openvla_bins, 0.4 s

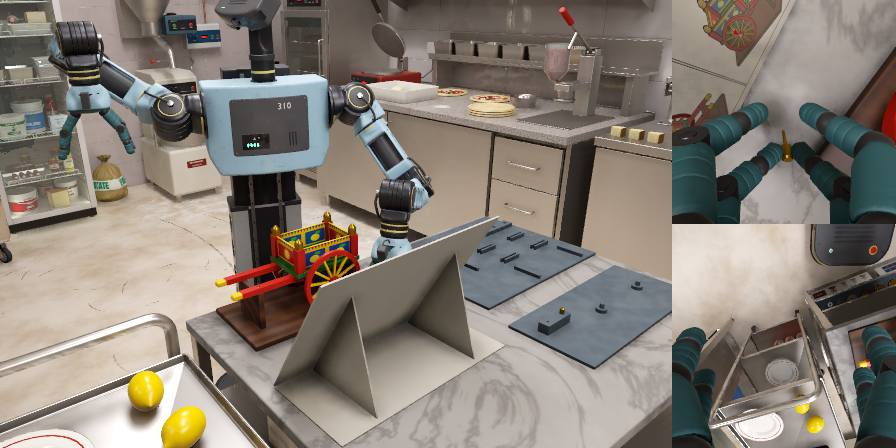R -503 -159 1190, 2 93 37, 96 -12 25, 112, tips 19 -66 131, 19 66 131, -19 66 131, -19 -66 131. L 113 157 1219, -7 98 16, -93 -13 35, 22, tips 19 19 131, 19 -19 131, -19 -8 132, -19 14 134. Base. Camera 645, -2 -93 -37

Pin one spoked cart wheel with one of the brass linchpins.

128 128 128 128 128 128 255 128 128 128 128 128 128 128 128 128 128 128 128 130 130 128 178 111 106 51 128 128 128 128 128 128 128 128 128 128 128 128 128 128 128
